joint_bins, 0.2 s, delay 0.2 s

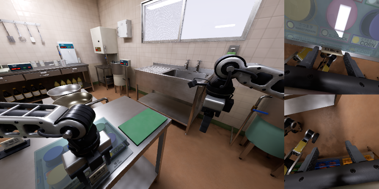R joints 95 62 -76 113 -80 106 8, 389 -265 172, 0 0 -100, 71 -70 0, 69. L joints 100 44 -101 132 -87 83 131, 308 130 69, 0 0 -100, 68 -73 0, 65. Torso joints 375. Base. Camera 132 -6 429, 89 -6 -45, -7 -100 0

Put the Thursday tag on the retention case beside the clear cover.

128 128 128 128 128 128 128 160 145 130 146 121 156 145 122 150 128 128 128 128
